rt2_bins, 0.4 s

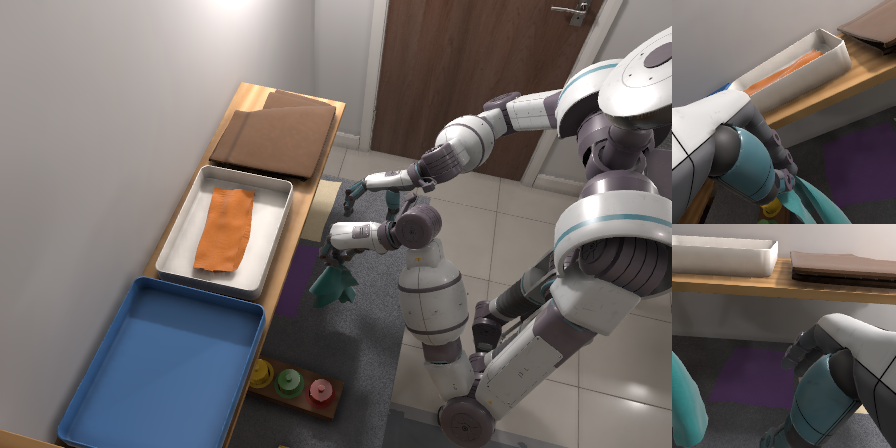R 503 -27 250, 20 46 -86, 97 -22 11, 86, tips 21 5 153, 30 111 155, 5 111 155. L 545 161 331, 25 1 -97, -95 -19 -25, 0, tips 20 -47 153, 29 -58 153, 6 -61 153. Base. Camera 420 898 1522, 10 -57 -82, -97 -23 4

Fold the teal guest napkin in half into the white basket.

0 113 135 106 170 126 111 72 128 128 128 128 128 128 128 128 128 126 128 130 128 127 148 255 128 128 128 128 128 128 128 128 128 128 128 128
